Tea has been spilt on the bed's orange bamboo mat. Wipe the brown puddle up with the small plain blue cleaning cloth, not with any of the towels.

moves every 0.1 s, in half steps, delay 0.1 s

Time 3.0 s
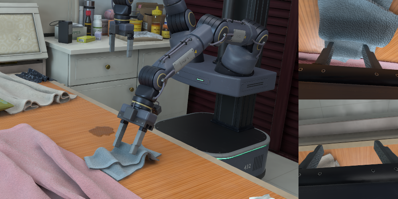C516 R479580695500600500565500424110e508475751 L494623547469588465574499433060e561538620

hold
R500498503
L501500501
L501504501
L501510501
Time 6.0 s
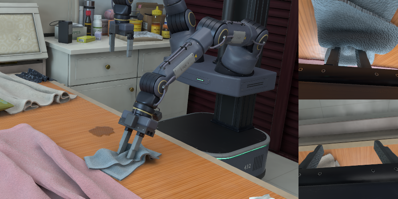C516 R479580695500600500565500424110e508475751 L495628548469588464575500434031e561541619

L507506507501500499490
L506506506501500499490
L504506504501500499490
L503506503501500499493
L503506503501500499493
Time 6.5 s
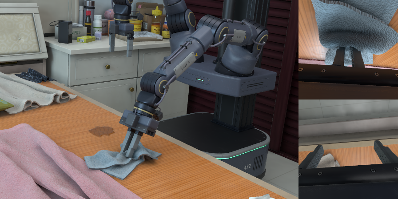C516 R479580695500600500565500424110e508475751 L495628548469588464575500434010e561539619

L503506503500500500495
L503506503500500500495
L503506503501500499495
hold
hold
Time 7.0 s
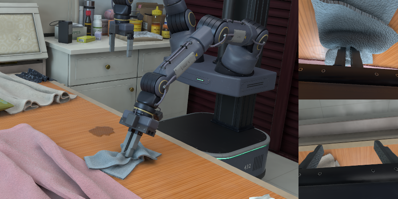C516 R479580695500600500565500424110e508475751 L495628548469588464575500434009e561539619

L499486507501504499500
L496472516503506497500
L490452527504510496500
L483440537504512496500
L475440554504514496500
